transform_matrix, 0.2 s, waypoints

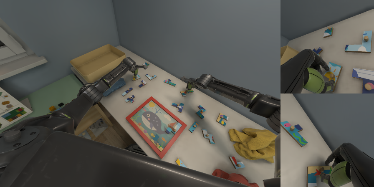R 617 -226 44, 1 0 -100, 100 -7 1, 13, tips 15 27 125, 15 66 126, 7 44 75, -10 40 66, -21 39 59. L 666 195 44, 0 0 -100, -100 -7 0, 15, tips 15 -26 125, 15 -68 126, 6 -44 74, -10 -41 66, -21 -39 60. Base. Camera 95 17 607, 57 14 -81, 24 -97 0
right matrix: 0.074 0.997 0.005 0.617 0.997 -0.074 -0.001 -0.226 -0.001 0.005 -1.000 0.044; gripper: 0.013; thumb: 0.015 0.027 0.125; index: 0.015 0.066 0.126; middle: 0.007 0.044 0.075; ring: -0.010 0.040 0.066; little: -0.021 0.039 0.059
left matrix: 0.068 -0.998 0.001 0.666 -0.998 -0.068 -0.003 0.195 0.003 -0.001 -1.000 0.044; gripper: 0.015; thumb: 0.015 -0.026 0.125; index: 0.015 -0.068 0.126; middle: 0.006 -0.044 0.074; ring: -0.010 -0.041 0.066; little: -0.021 -0.039 0.060
base: 0.000 0.000 0.000

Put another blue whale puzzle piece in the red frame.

right matrix: 0.074 0.997 0.005 0.617 0.997 -0.074 -0.002 -0.227 -0.001 0.005 -1.000 0.032; gripper: 0.004; thumb: 0.015 0.032 0.125; index: 0.016 0.059 0.126; middle: 0.006 0.044 0.074; ring: -0.010 0.040 0.064; little: -0.021 0.039 0.060
left matrix: 0.067 -0.998 0.002 0.666 -0.998 -0.067 -0.004 0.196 0.004 -0.002 -1.000 0.044; thumb: 0.015 -0.025 0.125; index: 0.015 -0.067 0.126
